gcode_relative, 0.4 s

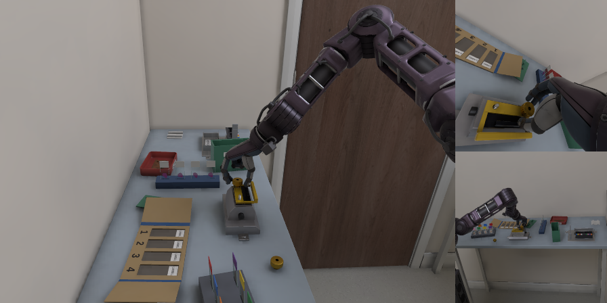R 428 -412 88, 0 0 -100, 88 -47 0, 32, tips 13 17 104, 21 61 105, 5 61 105, -8 34 54, -18 33 46. Base. Camera 518 272 476, -8 -91 -41, -100 8 3

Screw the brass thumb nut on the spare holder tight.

G91 G1 X1.6 Y0.2 Z-0.2 A-0.3 B0.0 C51.5 S31.2
M100 (index) -1.0 0.2 0.0
M100 (little) 0.8 0.0 1.6
